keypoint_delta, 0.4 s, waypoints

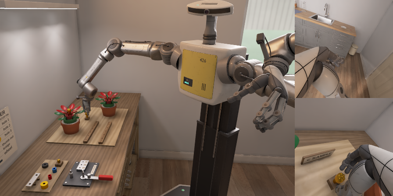R -433 713 1517, 0 100 0, -44 0 90, 38, tips 14 24 134, 25 77 135, 7 78 135, -11 78 132. L 256 237 540, -76 63 -12, -25 -13 96, 104, tips 9 10 133, 25 -112 135, 6 -113 135, -11 -113 131. Base. Camera 785, 1 37 93, 100 -2 0

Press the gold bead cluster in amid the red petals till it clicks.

R500506499502500497498500505t500500500i500500500m500501500r500500500 L501500500499500500499500500 B500500500
